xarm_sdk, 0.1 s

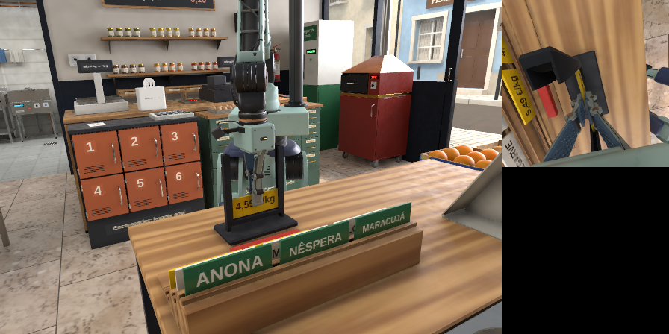R 469 -1 84, 0 0 -100, -85 -53 0, 4. Base. Camera 1234 43 391, -96 -7 -29, -6 100 -4
arm.set_servo_cartesian([468.8, -1.1, 83.9, -179.9, 0.1, -58.2])
arm.set_gripper_position(22)
base.move(0.0, 0.0, 0.0)

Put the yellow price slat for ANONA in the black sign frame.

arm.set_servo_cartesian([469.6, -0.6, 81.6, -179.8, 0.0, -58.3])
arm.set_gripper_position(0)
base.move(-0.3, 0.0, 0.0)
